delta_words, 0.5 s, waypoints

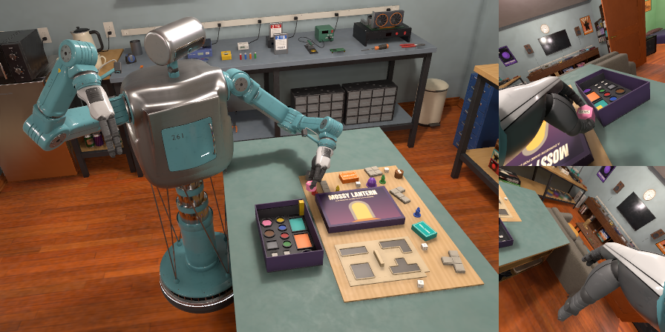R -376 483 871, 0 100 0, 44 0 -90, 96, tips 15 -12 123, 21 106 124, 4 106 125. L 170 850 1140, -40 88 -26, -5 26 97, 16, tips 15 -26 124, 16 -68 125, 6 -45 63. Base. Camera 958, -3 56 83, 100 6 0

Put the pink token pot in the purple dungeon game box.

L left 93 near 48 tipnear 3 cw 32 tipleft 1 close 15t501484496i502513497m500500500 B500500500
